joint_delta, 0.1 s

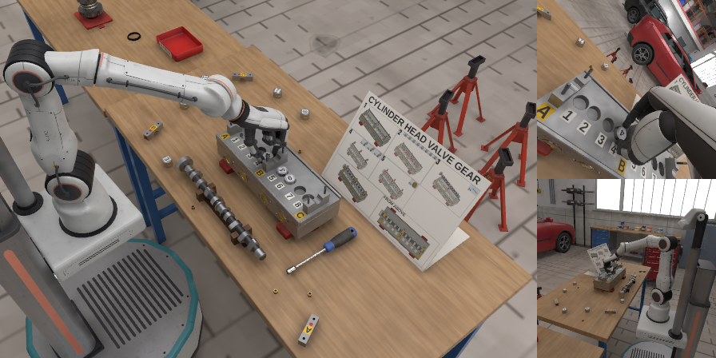R joints 34 -3 115 7 36 -54, 534 -279 123, -2 -21 -98, 100 -9 0, 16, tips 21 40 176, 22 91 177, 9 64 89, -15 61 80, -31 59 72. Torso joints 377. Base. Camera -123 -1041 1178, 43 49 -76, 75 -66 0

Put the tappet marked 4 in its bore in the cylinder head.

R500501500499500500501t500499500i500501500m500500500r500500500l501499501
